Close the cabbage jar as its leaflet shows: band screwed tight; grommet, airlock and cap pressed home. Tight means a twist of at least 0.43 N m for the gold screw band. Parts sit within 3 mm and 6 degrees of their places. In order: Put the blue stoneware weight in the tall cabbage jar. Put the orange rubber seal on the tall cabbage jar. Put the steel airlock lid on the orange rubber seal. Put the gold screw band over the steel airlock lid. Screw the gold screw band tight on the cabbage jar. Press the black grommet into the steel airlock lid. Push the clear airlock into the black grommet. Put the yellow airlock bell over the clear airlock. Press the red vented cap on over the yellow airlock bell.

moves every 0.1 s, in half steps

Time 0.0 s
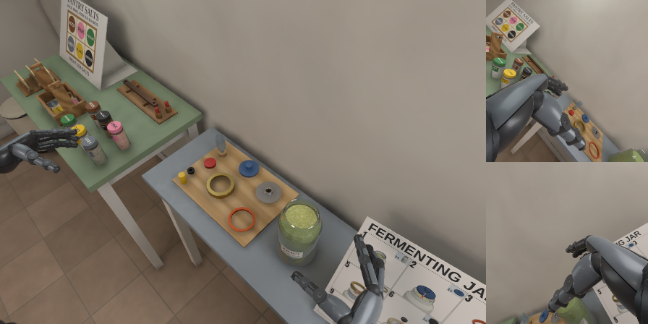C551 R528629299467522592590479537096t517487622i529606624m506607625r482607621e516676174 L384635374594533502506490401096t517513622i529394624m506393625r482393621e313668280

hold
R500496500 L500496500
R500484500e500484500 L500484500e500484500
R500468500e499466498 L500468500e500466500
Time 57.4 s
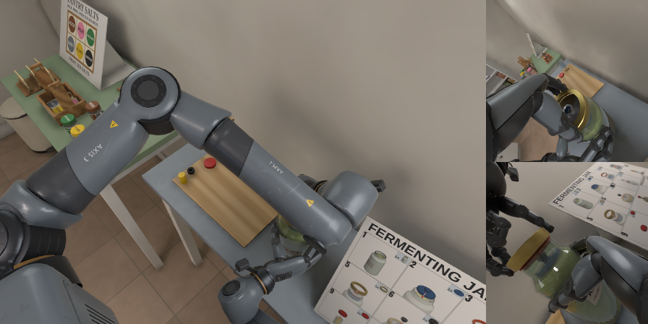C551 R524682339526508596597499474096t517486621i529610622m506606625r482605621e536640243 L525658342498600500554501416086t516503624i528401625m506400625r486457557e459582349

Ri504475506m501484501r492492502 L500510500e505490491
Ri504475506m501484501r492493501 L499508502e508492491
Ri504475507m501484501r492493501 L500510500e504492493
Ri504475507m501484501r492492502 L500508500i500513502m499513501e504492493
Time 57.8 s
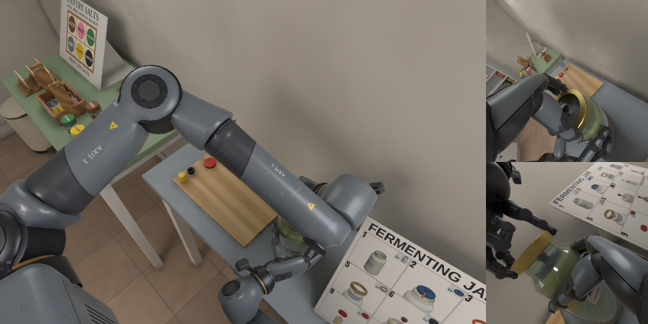C551 R524682339526509596597499474096t517487621i529609622m506606625r482605621e536640243 L526660342498600500554501416086t516503624i528401625m506400625r486457557e460580347

Ri504475506m501484501r492492502 L500498500i500513502m499513501e499502502
Ri505476506m501484501r492492502 Lt501479502i500513502m499513501
Ri505475506m501484501r492492502 Li500513502m499513500
Ri505475506m501484501r492492502 L498500499i500513502m499513500
Ri505475506m501484501r492492502 Li500513502m499513500
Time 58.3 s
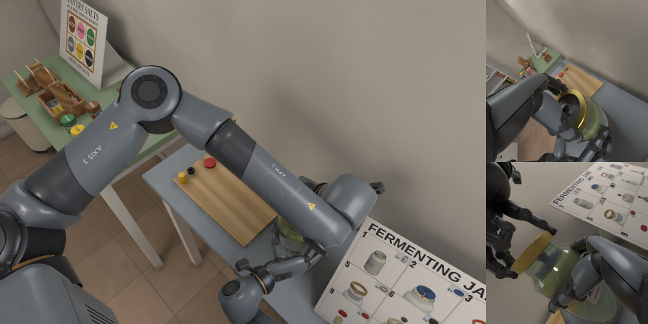C551 R524682339526509596597499474096t517486621i529610622m506606625r482605621e536640243 L526660342498600500554501416086t516503624i528401625m506400625r486457557e460581347

Ri505475506m501484501r492493501 Li500513502m499513500
Ri505475506m501484501r492493501 L498500499500508500500t501477502i500514502m499514500
Ri505475507m501484501r492492502 L498500499500544500500t501476502i500515502m499514500
Ri505475507m501484501r492492502 L498502499498584499500i500515502m499514500
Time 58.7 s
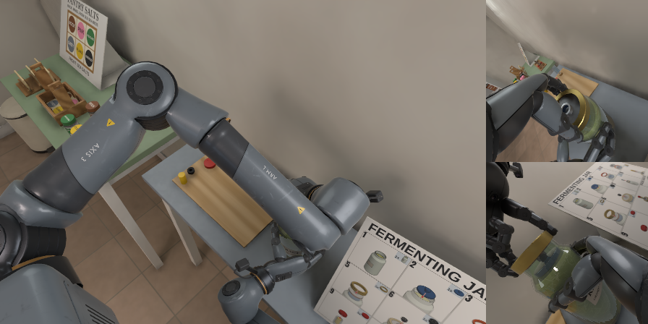C551 R524682339526508596597499474096t517487621i529609622m506606625r482605621e536640243 L526660342498600500534501406086t516503624i528402625m506400625r486457557e458580349

Ri505475506m501484501r492492502 L497502497498604499500i500515502m499515500e438474540
Ri505476506m501484501r492492502 L496502499500608500500i500514502m499515500
Ri505475506m501484501r492492502 L496502499499608502500i500514502m499514500
Ri505475506m501484501r492492502 L496502499497606500500i500514502m499514500e412494544
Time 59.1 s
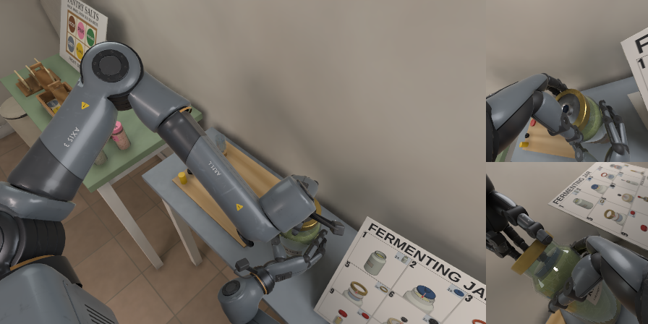C551 R524682339526508596597499474096t517486621i529610622m506606625r482605621e536640243 L525660342499600502455501411086t516503624i528402625m506401625r486457557e443576358

Ri505475506m501484501r492492501 L494502498497606500500i500514502m499514500
Ri505475506m501484501r492493501 L494504498497608500500i500514502m499514500
Ri505475506m501484501r492492502 L494504501497608500500i500515502m499515500e421504523
Ri505475506m501484501r492492502 L494504501497602500500i500515502m499515500
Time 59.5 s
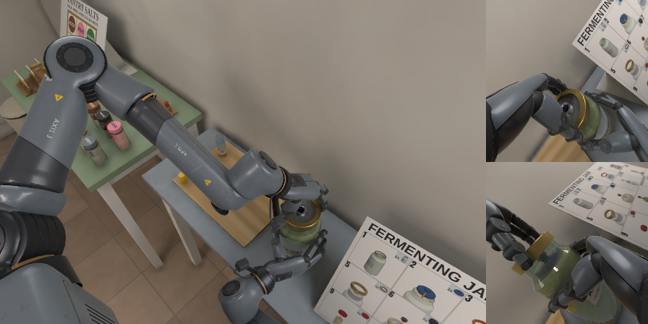C551 R524682339526509596597499474096t517486621i529610622m506606625r482605621e536640243 L525661342500600503404501471086t516503624i528401625m506400625r486457557e425576365

Ri505475507m501484501r492492502 L494504501497580500500i500515502m499515500
Ri505475506m501484501r492492502 L496502502496556502500i500515502m499515500e496472489
Ri505475506m501484501r492492502 L497502503497544503500i500515502m499515500
Ri505475506m501484501r492492502 L499502502499542502500i500515502m499515500
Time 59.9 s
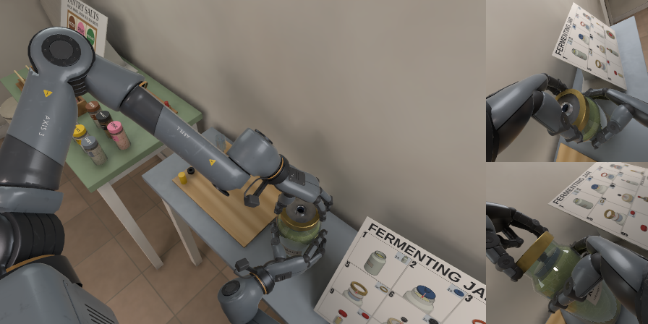C551 R524682339526508596597499474096t517486621i529610622m506605625r482605621e536640243 L524661342501600502401501514086t516503624i528401625m506400625r486457557e422571363

Ri505475506m501484501r491492501 L499502504499540502500t502477502i500515502m499515500e518476484
Ri505475506m501485501r491493501 L500502503502540501500i500515502m499515500e507512504
Ri505475506m501485501r491492501 L500502500502544501500i500515502m499515500
Ri505475506m501485501r492492502 L499502502500546503500i500514502m499514501e492572532
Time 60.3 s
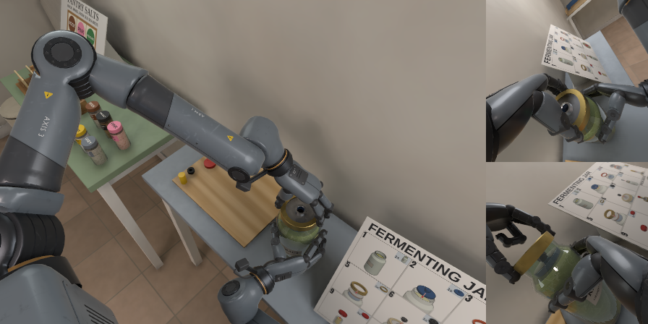C551 R524682339526509596597499474096t517486621i529610622m506606625r482605621e536640243 L524661342502600501410501544086t517504624i528402625m506401625r486457557e423573364

Ri505475506m501484501r492491502 L499504502500546503500i500514502m499514501e496576530
Ri505475506m501485501r492491502 L499502502499540502500i500514502m498514500
Ri505475506m501485501r492492502 L500502500499522502500i500514502m498514500
Ri505475506m501485501r492492502 Li500514502m498514500
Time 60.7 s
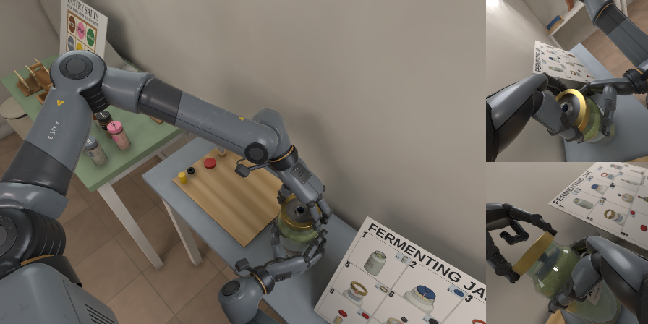C551 R524682339526508596597499474096t517486621i529610622m506606625r482605621e536640243 L524661342502600500422502563086t517504624i528402625m506401625r486457557e423584368

Ri505475506m501485501r491492502 Li500514502m498514500
Ri505475506m501485501r491492502 L500502500502500501500i501514502m498514500
Ri505475506m501485501r491492502 Li501514502m498514500
Ri505475506m501485501r491492502 Lt500476502i501514502m498514500
Ri505475506m501485501r491492502 Lt500486502i500509502m499509501
Ri505475506m501485501r491492501 L500502500502498501500t500498500i500501500m500502500
Ri505475506m501485501r491492501 L500502500502496501500t500501500i500499500m500499500
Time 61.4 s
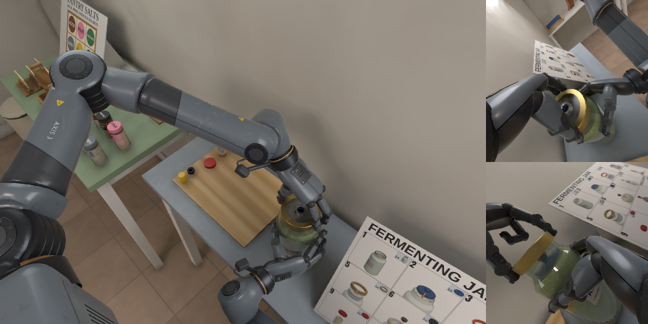C551 R524682339526509596597499474096t517486621i529610622m506606625r482605621e536640243 L524661342502600500422501563088t516505624i528401625m506401625r486457557e423584368

Ri505475506m501485501r491492501 L500502500502496501500t500501500i500499500m500498500
Ri505475506m501485501r491491502 L500500500502494501500t501501500i500499500m500498500
Ri505475506m501485501r491491502 L500500500499492502500i500500501m500498500
Ri505475506m501485501r491491502 L500500503500484500500t501504499i500496500m500495500r500501503
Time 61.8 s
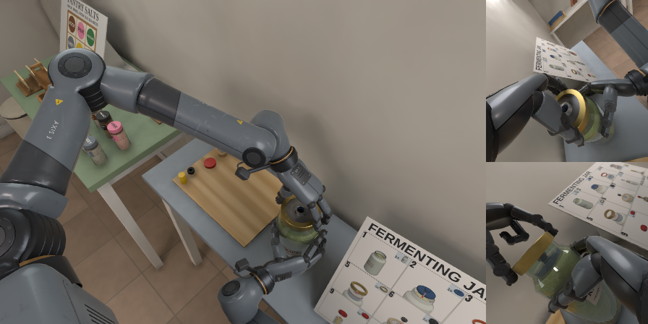C551 R524682339526508596597499474096t517486621i529610622m506605625r482605621e536640243 L524661342501600501419501559093t516508623i529399625m506398625r486457557e423583368

Ri505475506m501485501r491491502 L500500503502468501500t501505498i501494498r500502506
Ri505475506m501485501r491491502 L500500500502456501500t501505498i500495498r500502506
Ri505475506m501485501r491491502 L500500500501450498500t500502499r500501505e497452482
Ri505475506m501485501r491492502 L499500502501448498500r500500504e500456482
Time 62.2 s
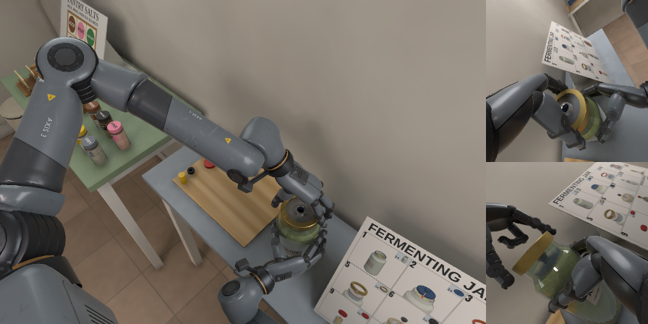C551 R524682339526508596597499474096t517486621i529610622m506605625r482605621e536640243 L524661342501600502406500533096t517513621i529393623m506394625r487460563e422575365

Ri505475506m501485501r491492502 L498500499500446500500r500500503
Ri505475506m501485501r491492502 L500502497498444499500
Ri505475506m501485501r491492502 L501502498498444499500
Ri505475506m501485501r491492502 L503500500500432500500e515516504
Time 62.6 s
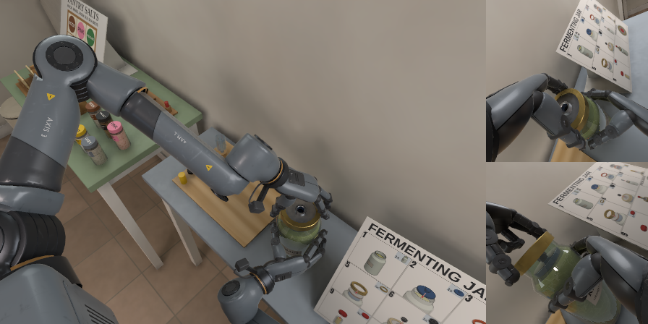C551 R524682339526509596597499474096t517486621i529610622m506605625r482605621e536640243 L524661342500600502400500493096t517513622i529393623m506394625r487460566e421576365

Ri505475506m501485501r491492502 L503500500500412500500
Ri505475506m501485501r491492502 L503500500501400498500e560502487
Ri505475506m501485501r491492502 L504500498501396498500i500499500
Ri505475506m501485501r491492501 L504500501502396501500i500500501e589492465
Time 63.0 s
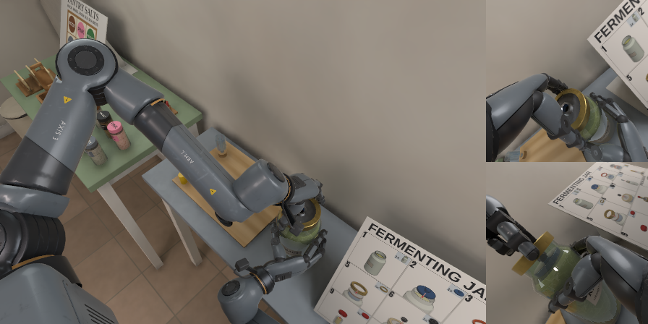C551 R524682339526509596597499474096t517486621i529610622m506605625r482605621e536640243 L525661342500600501423501437096t517513622i529393623m506394625r487460566e432577363

Ri505475506m501485501r491492501 L503500500502396501500
Ri505475506m501485501r491492502 L504498498502396501500
Ri505475506m501485501r491491502 L503500500500394500500e581512455
Ri505475506m501485501r491491502 L502500501500394500500
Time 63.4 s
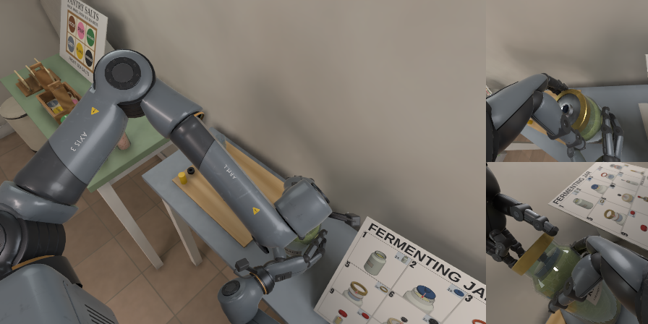C551 R524682339526508596597499474096t517486621i529610622m506605625r482605621e536640243 L525661342499600501500501400096t517513622i529394624m506394625r487460566e450578355

Ri505475506m501485501r491492502 L503500500502396501500i500499499
Ri505475506m501485501r491492502 L501502498500420503500e548524467
Ri505475506m501485501r491492502 L500500497499460502500
Ri505475506m501485501r491492502
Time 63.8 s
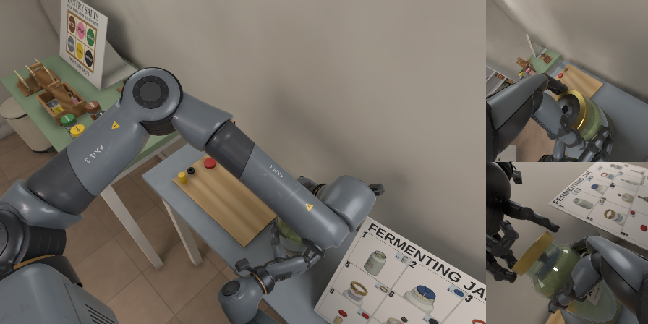C551 R524682339526508596597500474096t517486621i529610622m506605625r482605621e536640243 L525661342498600500554501416096t517513622i529396624m506394625r487460566e460582349

Ri505475506m501485501r491492502
Ri505475506m501485501r491492501 Li500497499
Ri505475506m501485501r491492501 L501502498t500490502i500499500m500503500
Ri505475506m501485501r491492501 Lt500488502m500508499
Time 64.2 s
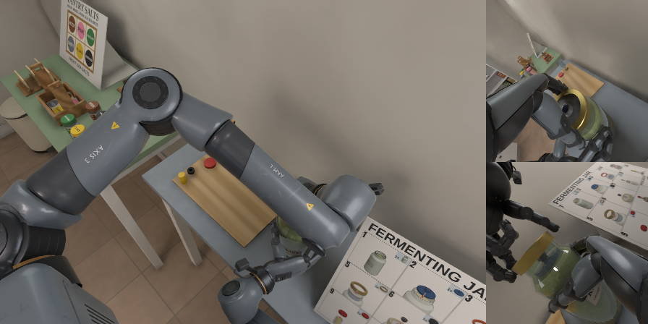C551 R524682339526509596597499474096t517486621i529610622m506605625r482605621e536640243 L525661342498600500554501416096t517510622i529395624m506394625r487460566e460583349

Ri506475506m501485501r491491502 Lm500511499
Ri506475506m501485501r491491502 Lt500496501i500501500m500499500
Ri506475506m501485501r491491502 Lt500486502i500506502m500502501r500500498
Ri506475506m501485501r491491502 Lt500475502i499511503m500508502r500500497
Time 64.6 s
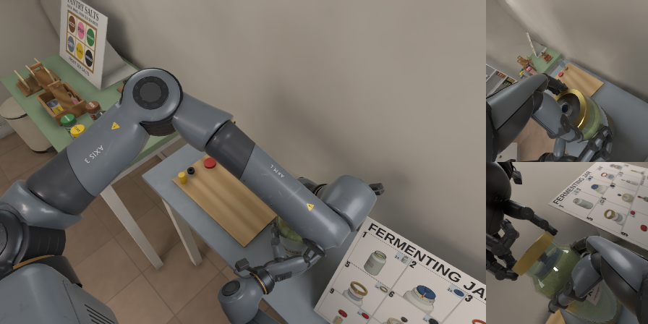C551 R524682339526508596597499474096t517486621i529610622m506605625r482605621e536640243 L525661342498600500554501416089t517502624i529396624m506398625r487460565e460583349

Ri506475506m501485501r491491502 L500500500500510500500t501472501i499513503m500513501r500500497
Ri506475506m501485501r491491502 L499502502500550500500i499513503r500500497
Ri506475506m501485501r491491502 L497502500499588502500t501473500i499513503m500514500r500500497e453476531
Ri506475506m501485501r491491502 L497502500499604502500t502472500i499512503r500500497
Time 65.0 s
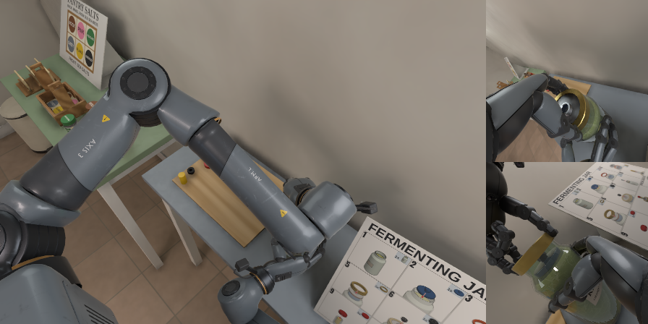C551 R524682339526508596597499474096t517486621i529610622m506605625r482605621e536640243 L525661342498600501513501401087t516501624i529398625m506398625r487460561e455580352

Ri506475506m501485501r491491502 L497504500498608499500i499512503r500500497e426478543
Ri506475506m501485501r491492502 L496504502498608499500
Ri506475506m501485501r491492502 L496504502497608500500i499513503r500499498
Ri506475506m501485501r491492502 L497504500497608500500e407502540
